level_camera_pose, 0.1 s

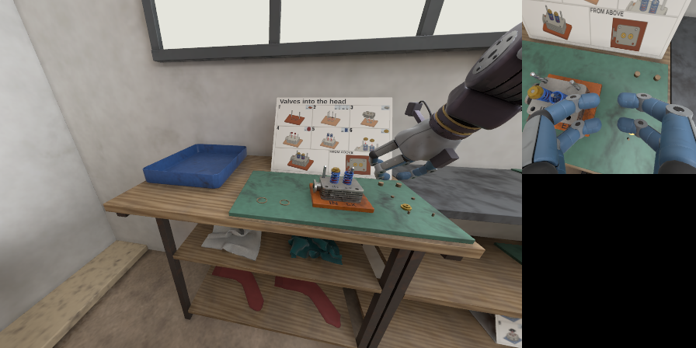R 308 163 391, -4 80 60, 100 1 6, 21, tips 19 -18 131, 18 18 130, -18 18 130, -18 -18 130. Base. Camera 261, 0 40 92, 100 0 0
R577541348496580560600501506021t500500500i500500500m500500500r500500500 B500500500

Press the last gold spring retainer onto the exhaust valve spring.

R586546345504580560600500493021m500499500
